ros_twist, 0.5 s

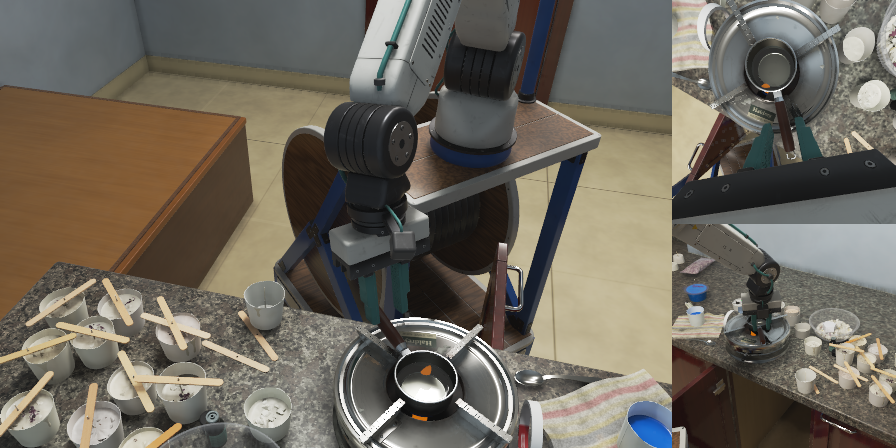R 606 -503 129, 24 0 -97, -4 -100 -1, 31. Camera 1007 -814 666, -67 40 -62, 50 86 0

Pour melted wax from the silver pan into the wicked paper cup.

twist: {linear: {x: 0.016, y: 0.004, z: -0.051}, angular: {x: 0.00, y: 0.00, z: 0.00}}
gripper: {position: 0.031}
